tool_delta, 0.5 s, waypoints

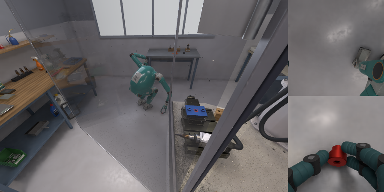R 282 1699 1622, -46 59 -66, -88 -23 41, 19, tips 0 -18 145, 12 15 146, -12 20 147. L -28 1128 2372, -16 99 -4, 80 11 -59, 126, tips 0 75 145, 12 -74 147, -12 -74 147. Base. Camera 1727, -3 62 79, 100 4 0

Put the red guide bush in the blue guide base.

R506501498509469499499t500501500i500502501m500498499 B499500500
